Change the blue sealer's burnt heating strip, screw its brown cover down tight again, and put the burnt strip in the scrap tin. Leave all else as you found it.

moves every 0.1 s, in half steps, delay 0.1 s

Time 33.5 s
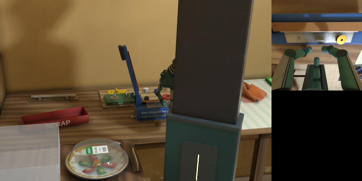C524 R538687651499600500594501466033t500475653i521512653m479512653e572625581

R554484550
R537512536
R520534522
R509540508
R503534503
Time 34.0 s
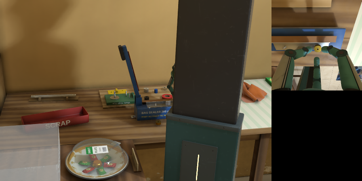C524 R551686662500600499594500466033t500475653i521512653m479512653e572624590

R500520500
hold
hold
hold
R500500503t500504500i498499500m503498500
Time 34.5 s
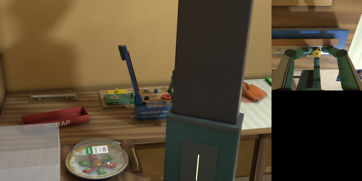C524 R551690662500600500594500466032t500475653i521512653m479512653e572624591

R499500504t500506500i496497500m505497500
hold
Rt500506500i496498500m505497500
Rt500501500i499500500m501499500
Rt500506497i494496497m508496496
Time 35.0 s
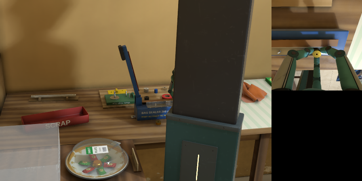C524 R551690663500600500594500466023t500481653i517510653m482510653e572624591

R500498500t500510494i487493493m514492492
R500496500t500512494i486492492m515491491
R500494500t500510495i488493493m513493493
R500490500i487492493m514492493
R500488500t500512495i485491492m516491492
R500486500t500510495i487493493m514492492
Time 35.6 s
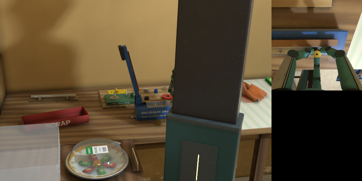C524 R551689663500600500594500466020t500482652i516509652m484509652e572624591

R500476500t500508496i489494495m511494494
R500464497m511494494
R504468484
R507482470
R509512456
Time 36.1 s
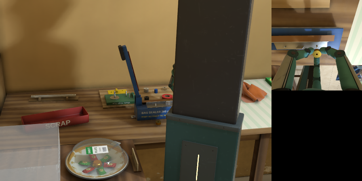C524 R551683662500600500594500466020t500482652i516509652m484509652e572625590

R511542446
R510566443
R511578449
R507576465
R503566480t500509496i488493494m512493494
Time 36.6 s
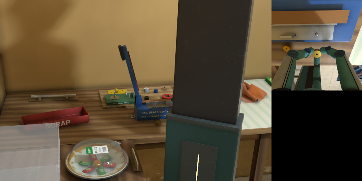C524 R554697647500600500594500466020t500482652i516509652m484509652e573625578

R501550493t500510496i487492493m514492493
R500534497t500512495i485491492m515491492
R500518500i484491491m516491491
Rt500508497i489494495m511494495
hold
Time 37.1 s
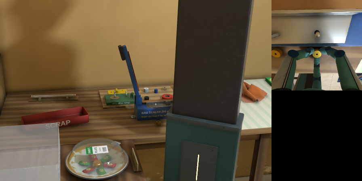C524 R554707646500600500594500466020t500482652i516509652m484509652e573625578

hold
Rt500504498i494497497m506497497
Rt500501500i499500500m501500500
Rt500499500i501500500m499500500
Rt500498500i501501500m499501500
Rt500498500i502501500m498501500
Rt500497500i502501500m498501500
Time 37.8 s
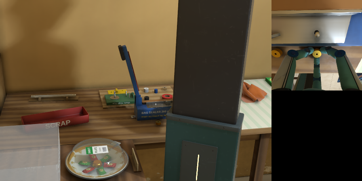C524 R554706646500600500594500466024t500480652i518510652m482510652e573625578

Rt500496500i503502500m496502500
Rt500496500i504502500
Rt500496500m496502500
hold
R500492500i502501500
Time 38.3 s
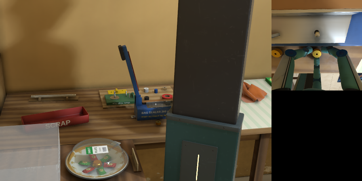C524 R554707646500600500594500466031t500476652i521512652m479512652e573625578

R500476500
R493458504t500501499i499499499m502499499
R482442510t500506498i492495497m508495497
R471432519t500501500i499499500m502499500
R459432527t500505499i494497498m506496498
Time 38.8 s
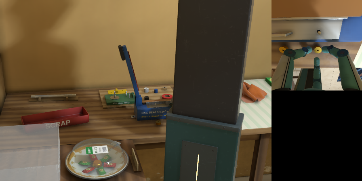C524 R552698646500600500594500466031t500476651i520512651m479512651e573625576

R450436538t500497502i504502502m496502502
R447442543
R454454539
R465468530
R476480519
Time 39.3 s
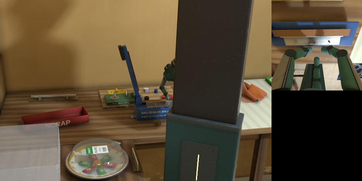C524 R541683655500600500594500466031t500476653i520512652m480512652e571625585

R487488510
R494494506
R497498503
hold
hold
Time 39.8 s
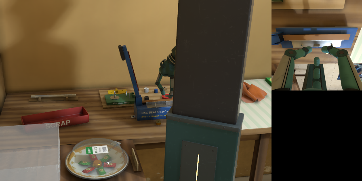C524 R537679659500600500594500466033t500476653i521512652m479512652e570625589

R497522509t500506500i496498500m504498500
R495542514
R497546511500498500500t500506500i496498500m504497500
R499540504i496498500m504497500
R500524500t500507497i492495496m509495496
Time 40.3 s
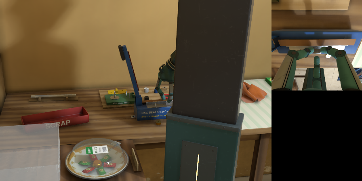C524 R536687661500600499594500467023t500482653i518510652m482510653e569624592

Rt500500501i499499500m502499500
Rt500503499i496498498m504497498
Rt500506497i492496496m508495496
Rt500502500i500500501m500500501
Rt500502502i500500503m497502502
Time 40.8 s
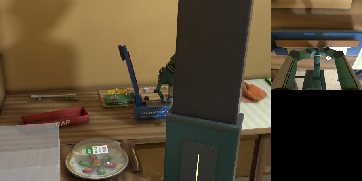C524 R536689661500600499594500467007t500488650i510506649m489506650e569624592

Ri506504503
Rt500503501
Rt500505500i503502500
Rt500506500
Rt500504500m501500500
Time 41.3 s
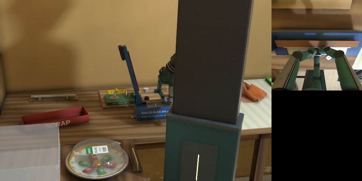C524 R536689661500600500594500467012t500491653i514508652m485509652e569624592

Rt500510494i488493494m514492493
Rt500519487i477487485m525485484
Rt500514491i482490490m519489489
R500496500t500512493i488493493m516491490
R500478500t500515491i486492491m520489487
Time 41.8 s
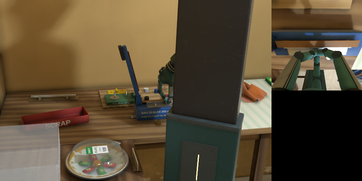C524 R536689661500600500594500467000t500495651i507504648m489506651e569624592

R501460499t500518489i482490488m523487484
R503450491t500519487i481489486m525486482
R507454479t500521486i479488484m526485480
R511478457t500523484i476486481m529483477
R513508438t500526481i474485477m531481473
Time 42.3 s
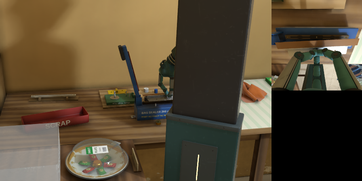C524 R537679658500600500594500467000t500495651i506504648m490506651e570625589

R514536425t500527479i473484475m533481471
R516554418t500527480
R514562416
R514566419
R513562435
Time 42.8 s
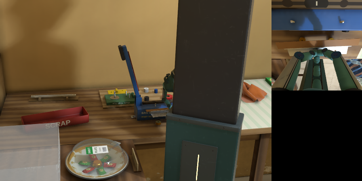C524 R540691637500600500594500467000t500496651i506504648m490506651e575625570

R509556450
R504546473
R501536490
R500518500
hold
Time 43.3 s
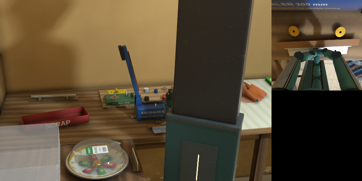C524 R542703628500600500594500467000t500496651i506503648m490506651e577624563

R501500501
hold
hold
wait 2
Rt500514492i485491490m518489488
Rt500499500i499500500m501500500
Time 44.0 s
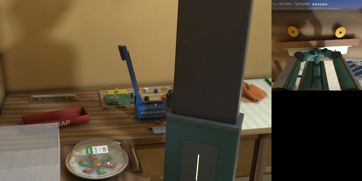C524 R542704628500600500594500467000t500496651i506503648m490506651e577624563

Ri501500500m499500500
Rt500499500i501501500m499500500
Rt500499499i501501499m499500499
Rt500498499i502501499m499501499
Rt500487500i509505502m492504500
Rt500484501i509505503m490506501
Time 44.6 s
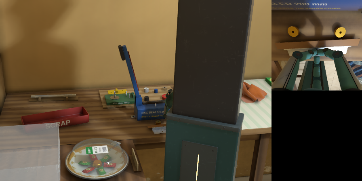C524 R542704628500600500594500467006t500492651i509505648m487508651e577624563

Rt500488501m493504501
Rt500494501i504502502m498501501
R500494500m502499501
R500482500m503498500
R500470500t500501500
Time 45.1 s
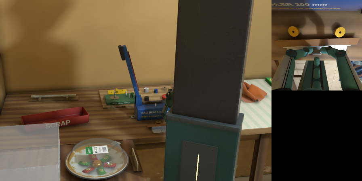C524 R542703628500600500594500467027t500478652i518510652m480512653e577624563

R500466500
R500474500
R500488500
hold
hold
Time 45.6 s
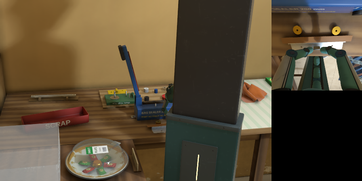C524 R542697628500600500594500467025t500479652i518510652m482511652e578624561

Rt500497501i503502501m497502501
Rt500482505i516509505m484509505
Rt500462505i536521505m465520505
Rt500449501i547527501m453527500
Rt500455496i541524496m459524496
Rt500471494
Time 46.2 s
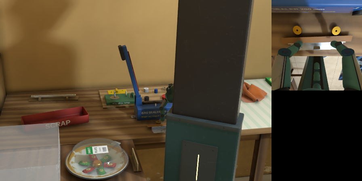C524 R542697628500600500594500467093t500444658i548527658m453527658e578624561

Rt500487496
hold
hold
hold
hold
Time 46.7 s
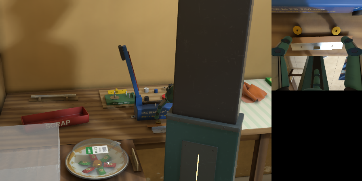C524 R542697628500600500594500467148t500416652i572542653m427542653e578624561

R497494509t500510501i496497500m505497500
R496488518t500514501i491495500m509495500
R496486524t500512500i490494500m509495499
R496486524t500508499i491495499m508495499
R493482530t500504499i491495499m509495499
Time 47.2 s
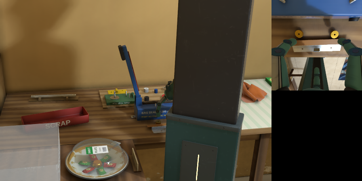C524 R541695632500600500594500467128t500429653i563536653m436537653e577624564

R492478537t500504500i491495500m510494500
R492478537t500505500i490494500m510494500
R493478538t500506500i489494500m511494500
R492478540t500508500i490494500m510494500
R491480541t500508500i490494500m510494500
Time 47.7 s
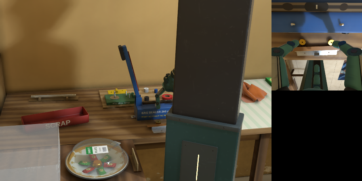C524 R540689641500600500594500467101t500437652i549528652m451528652e574625572

R492482543t500508500i489494497m510494498
R492482543t500508500i490494494m510494494
R492486543t500508500i490494490m510494490
R492490543t500509500i489494487m511494486
R492492543t500512495i490494490m510494490
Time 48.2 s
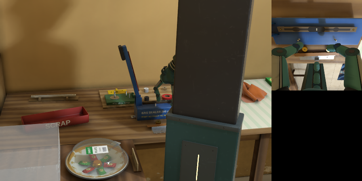C524 R538685652500600500594500467071t500448652i535520647m465520647e571625582

R492492543t500512491i495497494m505497494
R492494534t500511488i498499498m503498498
R495496526t500511488i498499499m503498499
R497498520t500510493i499499499m501499499
R497498517t500506500i492495496m507496496
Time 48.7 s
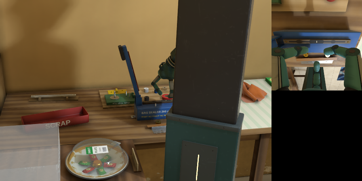C524 R536683662500600499594500467044t500468639i525515637m475514637e569624592

R496500513t500495505i499499500m501499500
R497500509t500498499
R500498506t500501496
R499498504
R500500503t500503498
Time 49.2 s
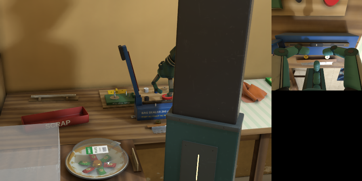C524 R535683665500600500594500467039t500470637i523513636m477513636e568623595

Rt500502500
Rt500502500
R499500501
hold
hold
hold
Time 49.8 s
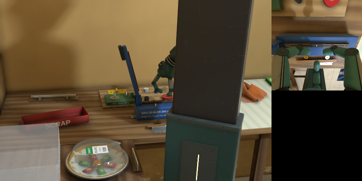C524 R535683665500600500594500467037t500473636i523514636m477513637e568623596

hold
hold
R501500499
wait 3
R499516513
R496534524500502500500
R496542524
R497542520
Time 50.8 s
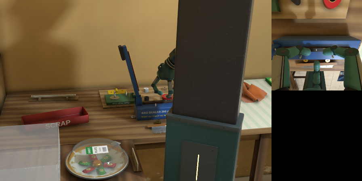C524 R535688668500600499594500466037t500473636i523514636m477513637e567623598

R499538510503500500500
R500530503
R500518497
hold
hold
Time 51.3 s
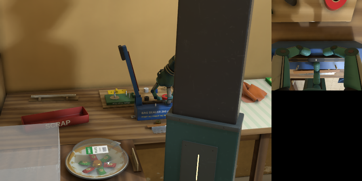C524 R534696670500600501594500466037t500473636i524514636m477513637e567622602

hold
Rt500502500i498499500m502499500
Rt500505500i496498500m504497500
hold
Rt500504500i496497500m504497500
Rt500503500i496497500m501500500
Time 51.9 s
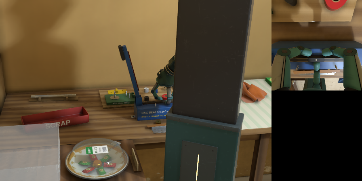C524 R534696670500600501594500466031t500477636i521512636m480512637e567622602

Rt500503500i496498500
Rt500503500i496497500
Rt500504500i496497500
Rt500504500i496497500
Rt500504500i496497500
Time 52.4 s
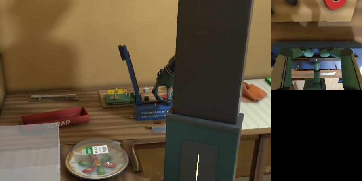C524 R534696670500600501594500466024t500481637i516509637m480512637e567622602

Rt500504500i496497500
Rt500504500i496497500
Rt500504500i495497500
Rt500504500i495497500
Rt500504500i495497500
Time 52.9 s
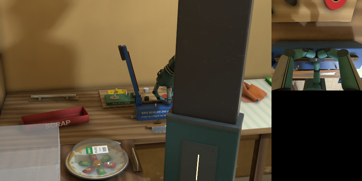C524 R534696670500600501594500466015t500487636i510506637m480512637e567622602

R500500500t500504500
Rt500504500
Rt500505500i497498499
Rt500503497i494497495m506497496
Rt500506494i489494491m511494493
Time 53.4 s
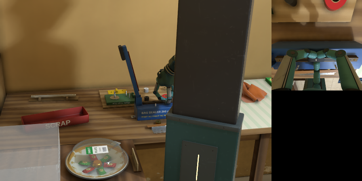C524 R534695670500600501594500466010t500493638i507504638m479512637e567622602

Rt500508491i485492486m515492490
Rt500508493i486492487m513492492
Rm514492492
R500498500t500508494
R500496500
R500494500i486492488
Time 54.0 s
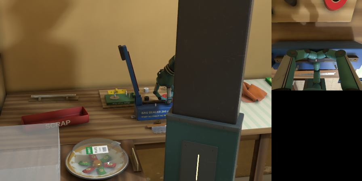C524 R534696670500600501594500466008t500493636i506504637m480511636e567622602

R500492500
R499492499
R499490499
R500488500
R501486499
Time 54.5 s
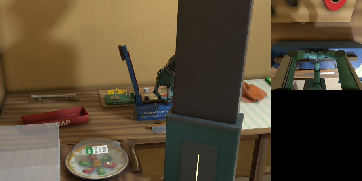C524 R534695670500600501594500466008t500493636i506503637m480511637e567622602

R501486499
R500482500
R500482500
R500484500
R500490500
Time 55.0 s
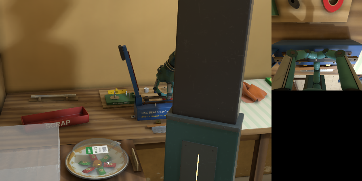C524 R534690670500600501594500466007t500493636i505503637m481511636e567622601

R500494500
hold
hold
hold
R527500490
